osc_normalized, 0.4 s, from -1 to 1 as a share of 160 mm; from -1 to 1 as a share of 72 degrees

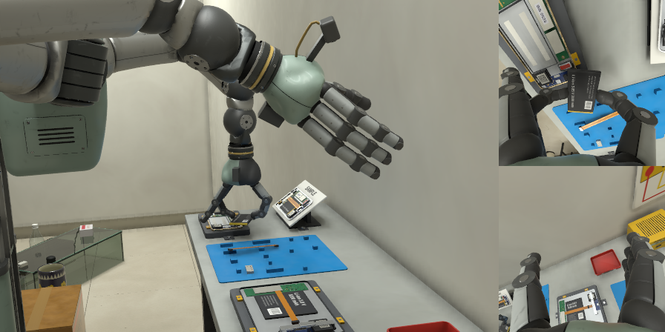R 440 -486 1189, 86 -9 -50, -29 -90 -33, 126, tips 0 -75 145, 23 74 147, 0 74 147, -23 74 147. L 439 148 893, -1 0 -100, 86 -51 -1, 37, tips 0 29 129, 23 -93 137, 0 -26 131, -23 -90 139. Base. Camera 82 -1180 1298, 27 94 -20, 96 -28 -4

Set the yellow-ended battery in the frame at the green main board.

[-0.001, 0.003, 0.002, 0.000, 0.000, 0.000, -1.00, 0.000, 0.000, 0.000, 0.000, 0.000, 0.000, 0.000, 0.000, 0.000, 0.000, 0.000, 0.000, -0.196, 0.485, -0.036, -0.005, -0.005, 0.285, 0.65, 0.000, 0.000, 0.000, 0.000, 0.000, 0.000, 0.000, 0.000, 0.000, 0.000, 0.000, 0.000, 0.000, 0.000, 0.000]
